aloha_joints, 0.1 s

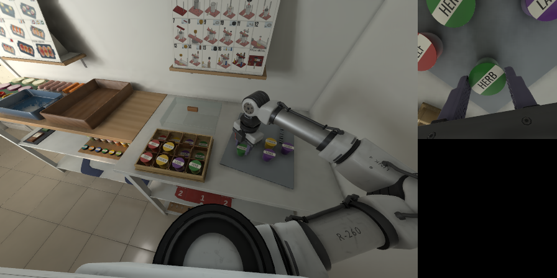R joints 80 98 -86 124 99 -89 97, 621 -118 56, 0 -1 -100, -79 -61 0, 48. Torso joints 606. Base. Camera 248 5 534, 65 4 -76, 6 -100 0
[1.390, 1.713, -1.495, 2.161, 1.725, -1.557, 1.690, 0.44, 0.606, 0.000, 0.000, 0.000]

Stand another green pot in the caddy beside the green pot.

[1.388, 1.757, -1.440, 2.148, 1.792, -1.580, 1.689, 0.42, 0.606, 0.000, 0.000, 0.000]
